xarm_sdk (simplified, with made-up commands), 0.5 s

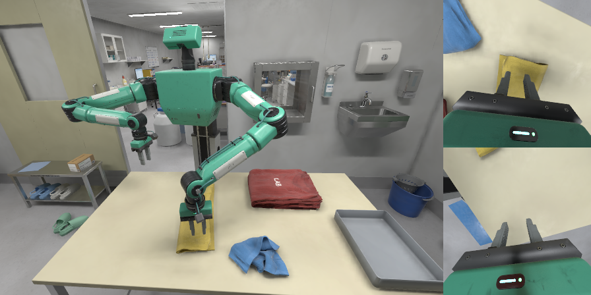R 384 -137 201, 0 1 -100, 100 4 0, 41. L 643 253 84, 1 0 -100, 37 -93 0, 30. Base. Camera 1143 513 679, -87 -27 -42, -28 96 -4
right.set_servo_cartesian([383.6, -137.0, 200.6, -180.0, -0.3, 92.2])
right.set_gripper_position(315)
left.set_servo_cartesian([643.1, 252.5, 84.1, -179.9, -0.5, 21.8])
left.set_gripper_position(228)
base.move(0.0, 0.0, 0.0)

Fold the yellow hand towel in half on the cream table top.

right.set_servo_cartesian([383.6, -137.1, 200.6, -180.0, -0.3, 92.2])
left.set_servo_cartesian([645.9, 261.3, 69.8, -179.9, -0.3, 21.3])
left.set_gripper_position(89)
base.move(-0.2, -0.1, 0.0)
